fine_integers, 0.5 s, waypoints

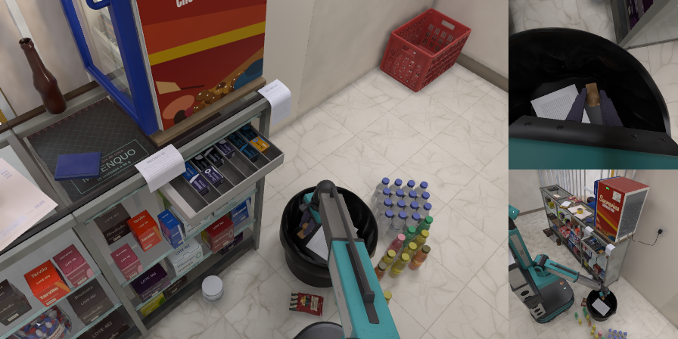R 570 -425 224, 6 19 -98, 95 -32 0, 30. Camera 96 337 1786, 43 -41 -80, -66 -75 3
57037,-42504,22393,-24465,-17574,-2455,3018

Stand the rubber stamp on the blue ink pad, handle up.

57022,-42495,26457,-24467,-17576,-2456,2004
